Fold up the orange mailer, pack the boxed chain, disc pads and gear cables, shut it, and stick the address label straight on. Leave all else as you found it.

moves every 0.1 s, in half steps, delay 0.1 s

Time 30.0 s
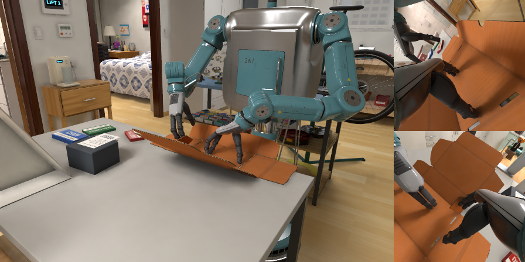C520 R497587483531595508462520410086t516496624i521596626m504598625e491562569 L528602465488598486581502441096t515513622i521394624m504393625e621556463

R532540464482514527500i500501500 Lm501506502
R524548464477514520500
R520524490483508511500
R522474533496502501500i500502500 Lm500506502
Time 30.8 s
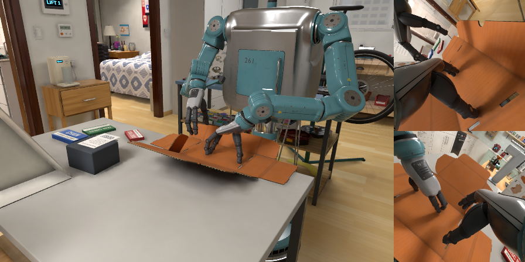C520 R508581491523597495456506411087t516496624i521599626m504598625e496567579 L528602465488598486581502441096t515513622i521394624m504393625e621555463

R474506595470490486500
R467514597466490485500
R472516586466490485500
R476520565464492484500
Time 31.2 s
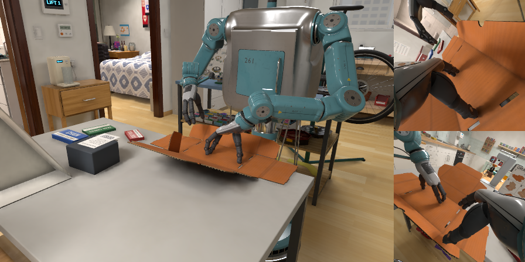C520 R503582510533591475462489408087t516496624i521599626m504598625e495559615 L528602465488598486581502441096t515513622i521394624m504393625e622556463

R480526547464492484500 Lm501506501
R484530538464492484500 Li501501500
R485528525468494489500
R486522509477498493500
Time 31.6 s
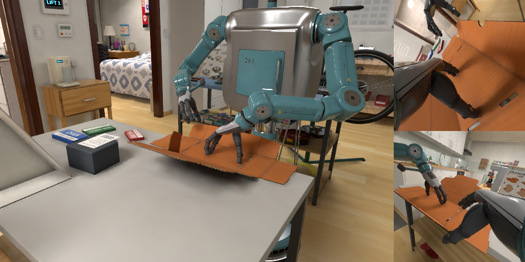C520 R501587518544578455465469411087t516496624i521599626m504598625e489543631 L528602465488598486581502441096t515513622i521394624m504393625e621556463

R493514492482500496500
R493512494486500499500e419440459 Li500501500
R485514501488500500500e429446459 Li500503501
R484516501486500499500e458472467 Li500504501
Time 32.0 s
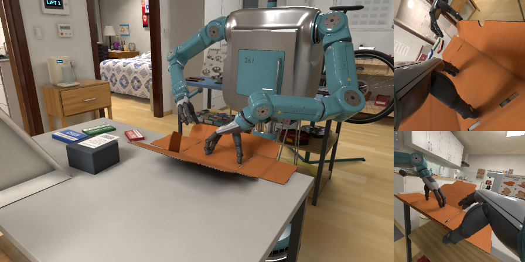C520 R499590517544572447465459416087t516496624i521599626m504598625e474531624 L528602465488598486581502441096t515513622i522395624m504394625e621556463

R490522488476498499500 Li500505501
R489526475469498500500 Li500506502
R485518464484496497500 Li499507502m501506502
R481504455502498498500 Li499509502
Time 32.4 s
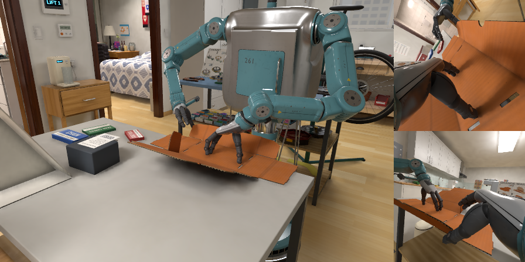C520 R496594513546562437466446423087t516496624i521599626m504598625e471535617 L527602465488598486581502441096t515513622i521396624m504394625e621556463

R481486445511498506500 Li499510502m501506502
R488476440515496515500 Li500510502
R504470440517494526500 Li500512503
R524472446518494530500t499501500 Li500513503
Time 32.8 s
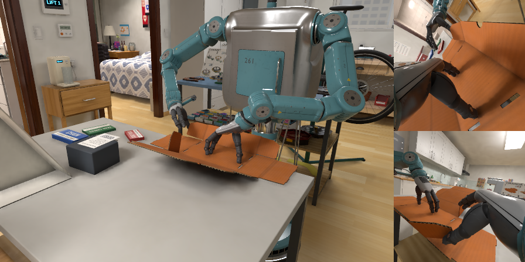C520 R494590501541573445474451417089t515495624i521599626m504598625e471539612 L527602465487598487581503441096t515513622i521399625m504395626e622556463

R530478455523498529500 Lm501504501
R527486459525504528500 Li500511502
R527492461527510526500 Lm501503500
R530496463528516522500t502502501
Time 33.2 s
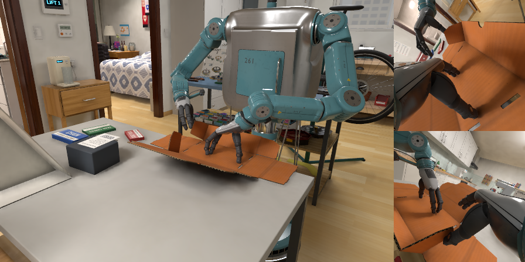C520 R500587493524588459482462409089t514494624i521599626m504598625e487557606 L527602465487598487581503441096t515513622i520400626m504396626e621556463

R533500470527522518500 Lm501502500
R535504477525528515500 Li501510502
R538510483522532513500t502502500 Lm500501500
R540516492514534509500 Lm501500500
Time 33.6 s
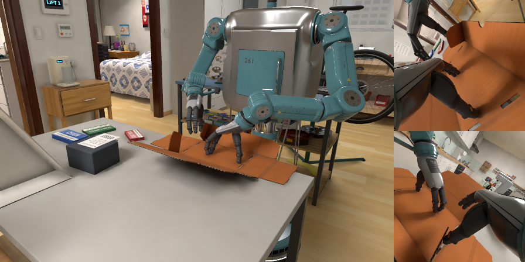C520 R506588488507596472467476409087t514496625i521599626m504598625e502569593 L527602465487598487581503441096t515513622i520399625m504396626e621556463

R544524503505536505500t502501500 Li501511502
R541526511499534504500t502500500 Lm500499500
R527518508499520504500
R512508502500506502500t502499500
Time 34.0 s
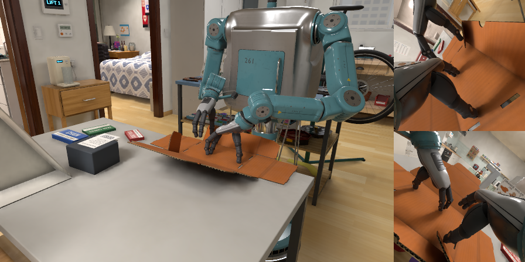C520 R514591490498596473449476418086t515497625i521599626m504598625e519573592 L527602465487598487581502441096t515513622i520399625m505395626e621556463

Lm500499499
Rt501498500 Lm500498499
hold
R499502496 L506524499
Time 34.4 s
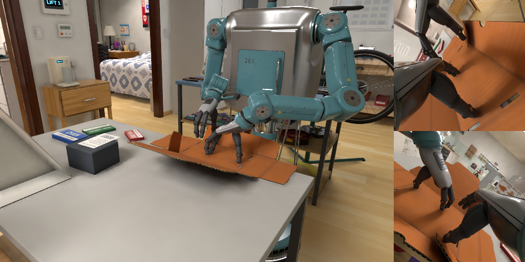C520 R514592490497596473449476418087t516497625i521599626m504598625e520573592 L527602465488598487581502441096t515513622i520399625m505394625e621556463

R493492482509490498500t500498500 L511496496499498496500i502511502
R485476462522474494500 L518456492501492494500
R480466451530464492500 L522436482508480491500t500500501
R480462449530462492500 L527444479517466485500t498503500i499492499
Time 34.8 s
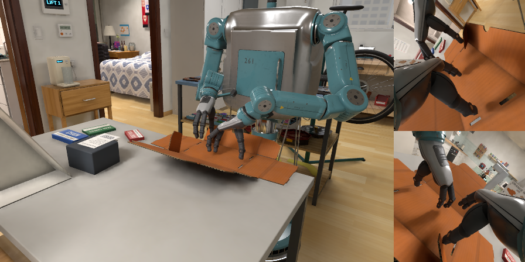C520 R511588484504599486462489408089t516495625i521599626m504598625e510572579 L531595463492599489585501447093t517509623i522409627m505394625e624554461

R487474463523460497500t499501500 L536464473524458481500t498503500i499486497
R497492483512456502500 L539474467526456481500i499488497
R504506499503454505500 L544480466524456481500t499501500i500493498
R508510502501452506500 L544482466524456481500
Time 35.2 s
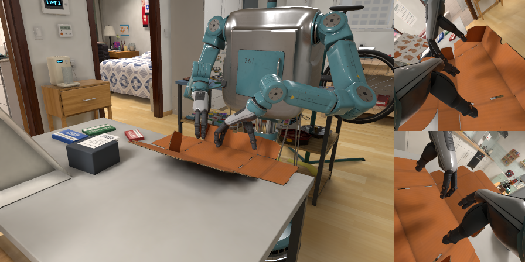C520 R510585479505600499492499400088t515496625i521599626m504598625e500567569 L539588457507600507597495476096t515512623i521395624m505394625e628551458

R508510502498452508500 L542484464524456481500i500499500
R508512502498452508500 L539488461526458481500
R505540503499466506500 L533492458529460488500
R502576500500486502500 L528498453535462497500
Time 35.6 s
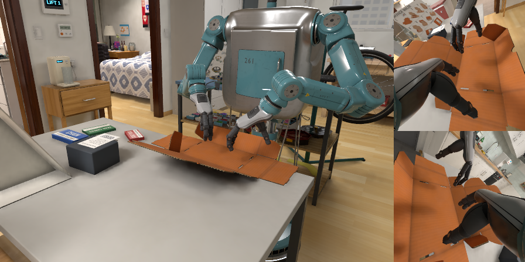C520 R512589480500600499524499403088t515496625i521599626m504598625e494564570 L548585450513595530599484505096t515512623i521394624m505394625e632549457

R500578500 L525504450540464504500
R500552500 L523508450540464506500
R500532500 L521510449540464506500
R500528502 L521510449540466506500
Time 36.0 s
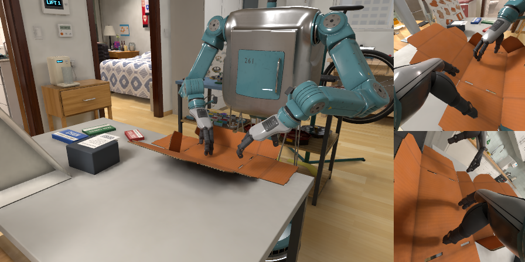C520 R512602480500600499525499403088t515496625i521599626m504598625e496566573 L552585440498582558595483527096t515512623i521394624m505394625e635549457

R500520500 L519510449540466506500
L518512451538464506500
R499514504 L516514450540464506500
L516516452540464506500
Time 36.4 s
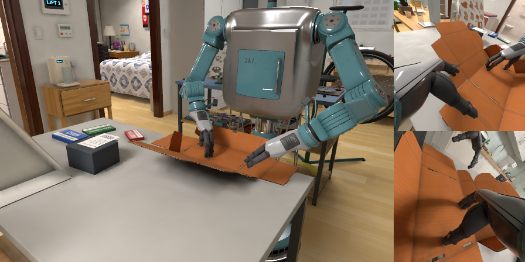C520 R512602479500600499525499403089t515494624i521599626m504597625e496566573 L555587430477561576587477544096t515512623i521394624m505394625e634550458

Rt500502500m500502501 L504528452534468505500
Rt501503500 L489546453528474504500
L485540466518484504500
L491520486
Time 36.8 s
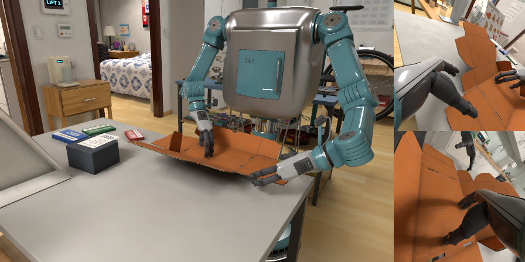C520 R512602479500600498525498403089t515494624i521599626m504597625e496566573 L554593422460542582578469554096t515512623i521394624m505394625e624548456

Rm500502501
hold
Rt501504501
Rm500503501
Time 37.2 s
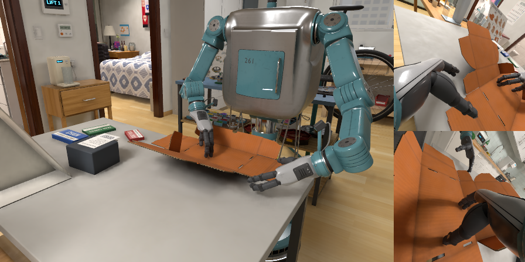C520 R512602480500600498525498403088t515495624i521599626m504598625e496566573 L554594421460543581578469554096t515512623i521394624m505394625e624548455

hold
L498502498
Rt501504501
Rm500503500
hold
Rt501505501
L489502506
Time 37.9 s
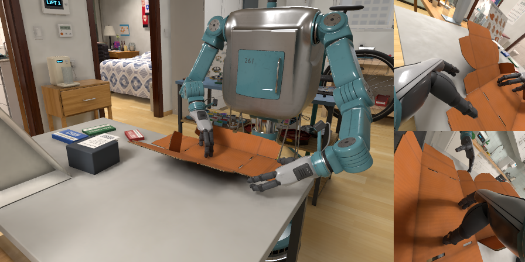C520 R512602480500600498525498403088t515495624i521599626m504598625e496566573 L554594421460543581578469554096t515512623i521394624m505394625e624548455

L461508522
L437514540500502498500
L435512546
L442508543
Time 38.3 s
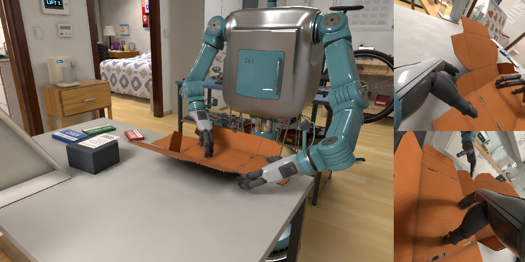C520 R512602480500600499525499403088t515495624i521599626m504598625e496566573 L543596428461543582578468554096t515512623i521394624m505394625e620551459

L449506538
L462504537497502504500
Rt501505501 L487502532487506512500
L508500528479512520500m499500501e535520519
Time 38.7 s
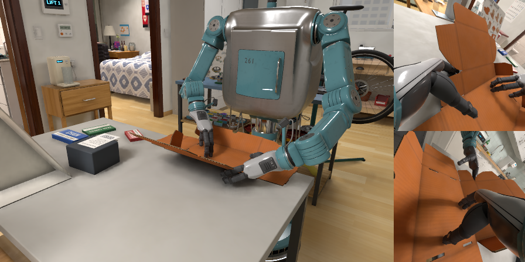C520 R512602480500600499525499403088t515495624i521599626m504598625e496566573 L536597436461545581580473553096t515512623i521394624m505394625e620555463

L516500522475514523500e531516517
Rm501502500 L513500517475514523500
Rt500505501 L511498515475514523500
L510498519475514523500
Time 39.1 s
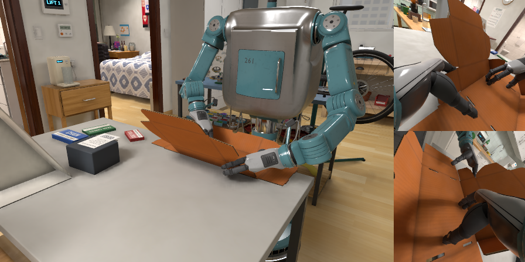C520 R512602480500600499525499403088t515495624i521599626m504598625e496566573 L539596440460553575588497548096t515512623i521393624m504394626e626559467

L510498520475516523500
Rm501502501 L510500522475516523500i501502501
L510500520475516523500
Rt500506501 L510498519475516523500
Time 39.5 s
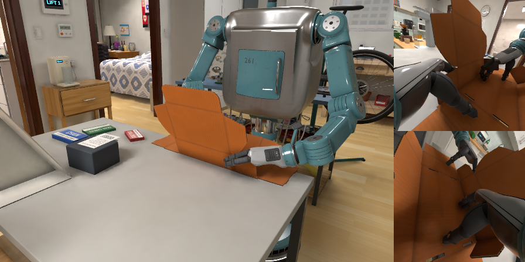C520 R512602480500600499525499403088t515495624i521599626m504598625e496566573 L541596443458559569590521537096t515512623i521394624m504394626e629561471

L507498514475516523500
L504500511477514520500
L503506507487508512500i502500500
L503514505495504503500i502500500
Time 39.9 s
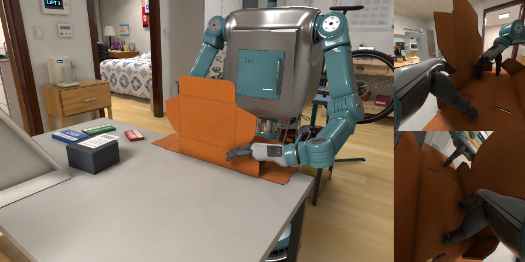C520 R512602480500600499525499403088t515495624i521599626m505598625e496566573 L543596445455563563589538526096t515512623i521395624m504394626e629562472

L503518505
R500502502m499502500 L503520507i501500500
R501460504 L500520508
R500420508502506498500 Lt495503499
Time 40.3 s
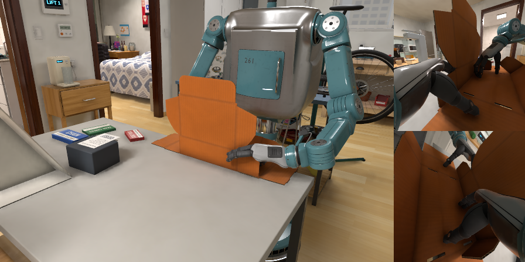C520 R512599480500600499525499403085t515500625i521599626m504600625e496566573 L543598445456564564590537524096t522510624i522394624m504394626e628562472

R496408518504522493500t500498500m500499500 Lt491503499
R492422527507538487500t500496499m500498500 Lt489503498
R489438532510546484500t500496499 Lt488503498i500501500
R486452538510550482500 Lt487503498
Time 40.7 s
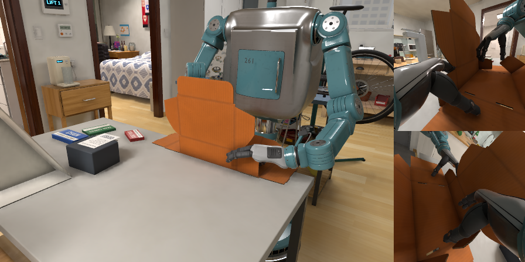C520 R511582485508600502502502400086t515497625i521599626m504599625e495565572 L543598445456563564590537525096t521511623i522394624m504394626e628562472

R478462545510550482500 Lt486503498
R469472553508548481500t500499500 Lt485504497i500501500
R456488566503546476500 Lt485504497
R443502578498544471500 Lt486504497
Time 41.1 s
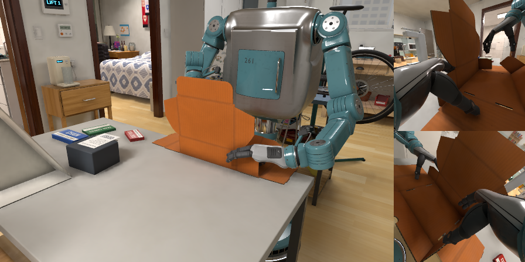C520 R505576497524597501467509406088t515496624i521599626m504598625e498567580 L543598445456563564590536525096t521511623i521395624m504394626e628562472

R435512585494544468500 Lt481504496i501501500
R435522589494542470500 L503514505t483504496i501503501
R441536588491542474500 Lt482505496i501504502
R449548587490542478500e578494608 Li501506502
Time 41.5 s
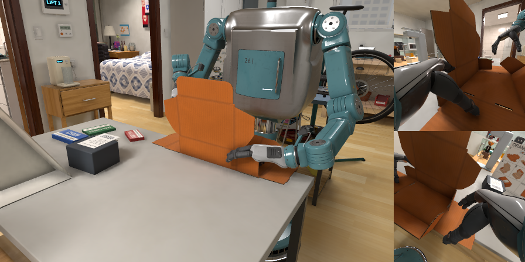C520 R493580515543589484442514420088t515495624i521599626m504598625e505567604 L543598446456563564590536526096t520511623i521396624m504394626e629562472

R460558586488540481500 Li501507502
R466568583485540483500 Lt484505496i500507502
R470572584487540485500 Li500506502
R474564574488536487500 Lt485505496i500507502
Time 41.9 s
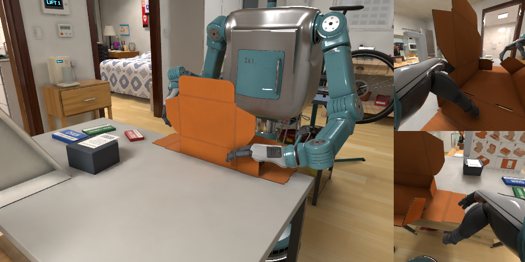C520 R485593533547580462423516439088t515495624i521599626m504598625e525564623 L543597446456563564589537526096t519512623i521399626m504394626e629563473

R487538542493520492500 Lt486506495
R496514511 Lt488506496
Lt489506496
Lt490507496i500504500
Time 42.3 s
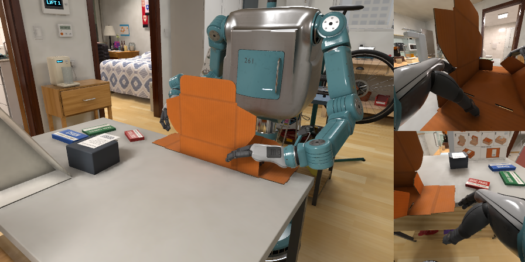C520 R483598538546577455418517445088t515495624i521599626m504598625e531562626 L543598446456563564589537526096t520512623i521401626m504394626e629563473

Lt491507496
Lt491507496i501503500
R502498498 Li501505502
Lt490505497i501506502
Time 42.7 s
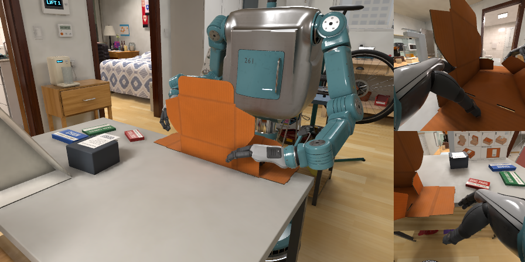C520 R483598538546577455418517445088t515495624i521599626m504598625e531562625 L543598446456563564589537525096t522514622i521401626m504394626e629563473

Li500506501
Li500504500
Li500502500
Lt490504498
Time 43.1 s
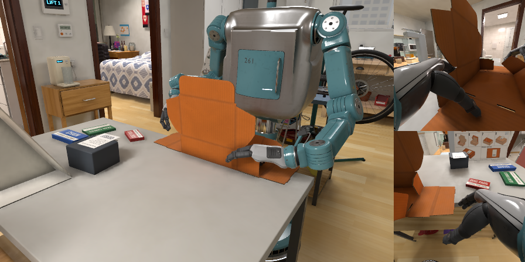C520 R483598538546577455418517445088t515495624i521599626m504598625e531562626 L543598446456563564589537525096t522514622i521403626m504394626e628563473

Li501503501
Re497496505 Lt490503498
Re472480529 Li501504501
R500500500e444462552 Lt490503498i501505501
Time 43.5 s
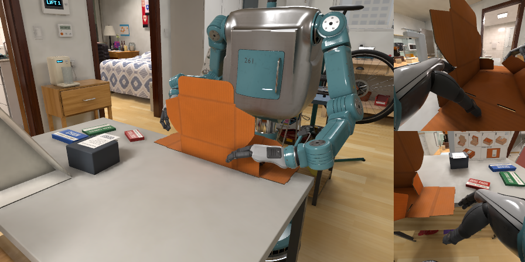C520 R484598538546577455418517445088t515495624i521599626m504598625e529560628 L543598446456563564590537525096t523514622i521402626m504394626e628562472

Re429450555
Re427446548 Li501505501
Re426444540 Li500506501
Re426444530 Lt490502498
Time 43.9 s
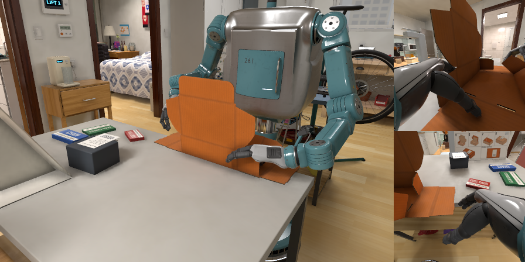C520 R483598538545577455418517445088t515495624i521599626m504598625e513549638 L543598446456563564589537525096t522514622i521403626m504394626e628562472

Re428444522 Lt490502499i500505501
Re432446514
Re435450507
R502500498e440452502 Lt491501499
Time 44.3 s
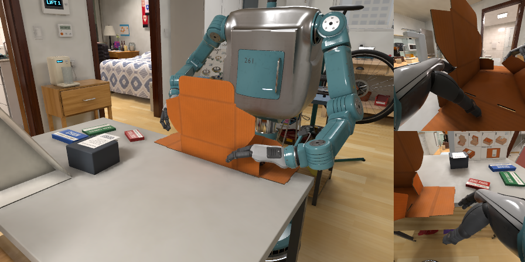C520 R483598538545577455418516445088t515495624i521599626m504598625e499538641 L543598446456563564590537525096t522514622i521403626m504394626e628562472

Re446454497 Lt492501499
Re449458491
Re453462490
Re457464489
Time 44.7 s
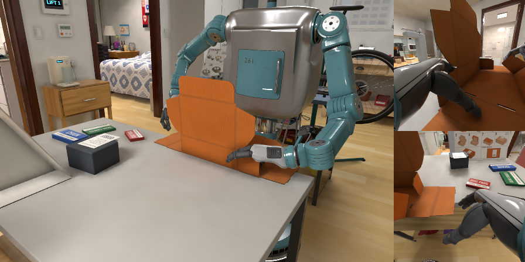C520 R484598538545577455418516445088t515495624i521599626m504598625e488529640 L543598446456563564590537525096t523514622i521403626m504394626e628563472

Re460466486 Lt492501499
Re462468484
R502506500500502500500e474480486 Lt492501499i501505501
R510534502495508497500e518528502 Lt493501499
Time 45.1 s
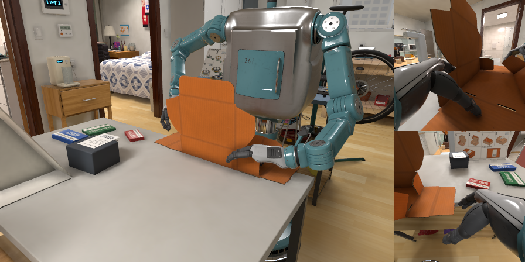C520 R484598538545577455418516445088t515495624i521599626m504598625e481523637 L543598446456563564589537525096t523513622i521403626m504394626e628563472

R520564502491514496500e565576513 Lt492501499
R532566492491516496500e578588508 Lt490501499
R541544480495510497500e564570499 Lt488500499i500505501
R538508475498502500500e532538494 Lt487502499
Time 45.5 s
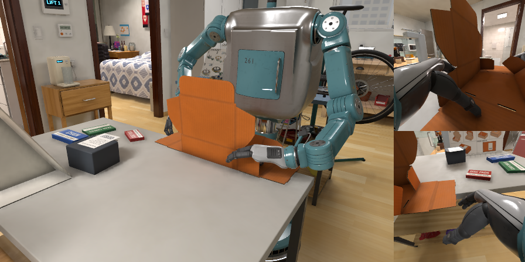C520 R490610536543573447414516452088t515495624i521599626m504598625e494538638 L543598446456563563589537525096t523513622i521403626m504394626e628563473

R530474476500496500500 Lt487504498
R517442477502490502500 Lt487505497i500506502
R510422480502486502500i500499499 Lt486505496i500505501
R514416470495480503500 Lt487504497i500504501
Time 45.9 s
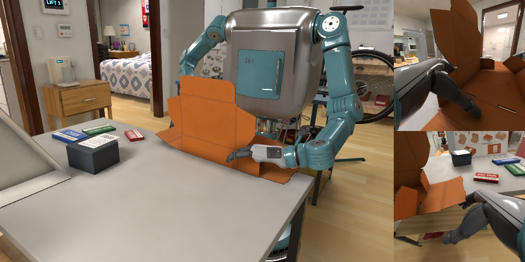C520 R494599532545574449416515447088t515495624i521598626m504598625e489535637 L543598446456563564589537525096t522515622i521405627m504394626e629563473

R525424460491478506500 Lt488503498i501501500
R528448463483486513500 Lt489502498i501496498
R528474471477496520500 Lt488501499i501493498
R529492479475502523500 Lt488500498i501492497
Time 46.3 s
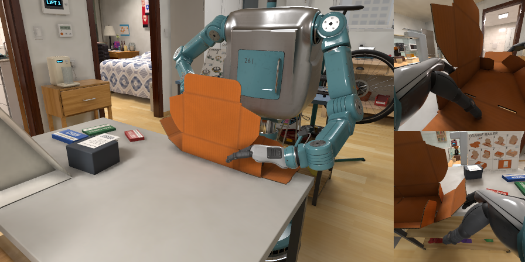C520 R499588524543572446421501439088t515495624i521598625m504598625e489537636 L543598446455563564589537526096t522516621i520406627m504394626e629563473

R528498481474506525500e605564516 Lt488499499i502490497
R526502481474508525500e619560508 Li502490497
R528502481476510526500i501500501e631554501 Li502490497
R532504484485518523500e649548490 L502510502497506504500t487500499i501491497
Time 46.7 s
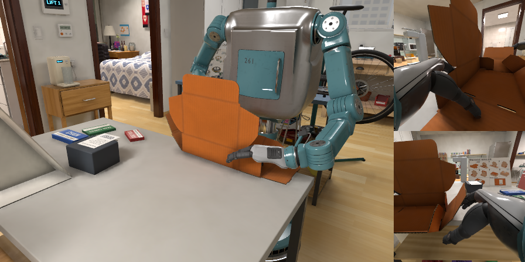C520 R504587520526567431420475445088t515495624i520598625m504598625e514550638 L543598446456563564589537526096t522514621i521397625m504394626e629563473

R533504487494526521500 L499508504497510504500
R531504486498532520500e674522461 L499508504497510504500i501497498
R528504483500530518500i501499500e662508448 L499508504497510504500t486501498
R515500475505520513500e583512454 L499508504497512504500i501500499
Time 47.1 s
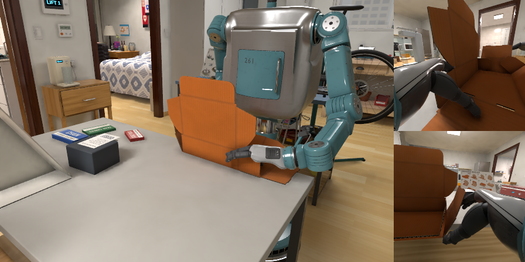C520 R510588517501567426415461464088t515495624i521598625m504598625e550555630 L543598447460563566591537520096t522514621i521393624m504394626e626562471

R501496465512512509500i502499500e490528467 L499508504498512502500t486501498
R482492457516502501500 L497510505498512502500t486501498
R475490454521494498500 L499510506498510502500t486501499
R474490450523492497500 L501508504497508504500i501498499
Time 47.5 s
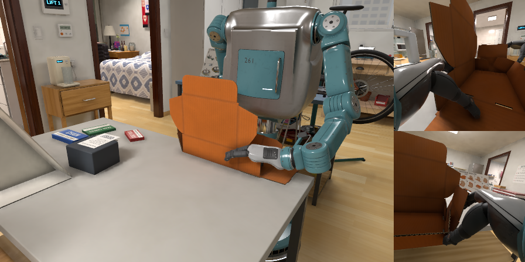C520 R508587509497575434415463462089t514494624i522598625m504598625e540563622 L542598447464563569592537514096t520515620i521394624m504394626e623560469

R478490450525490497500t501502500
R496492462523488507500t502503501i500500501 Lt486500499
R511496476519486518500t503503501i499500500
R511498486511490515500
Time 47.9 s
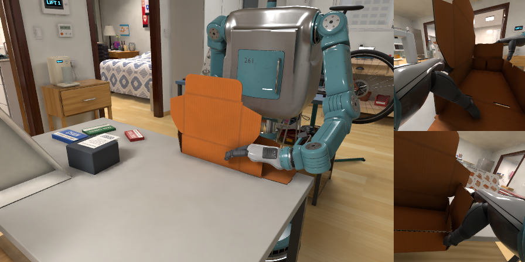C520 R506586502497585447420466450089t513494624i521598626m504598625e529569612 L543598447465563569592537513096t520515621i520395624m504394626e623560468

Rt504504501 Li502497499
Ri501500500
hold
Ri501500500 L501512504t486499499
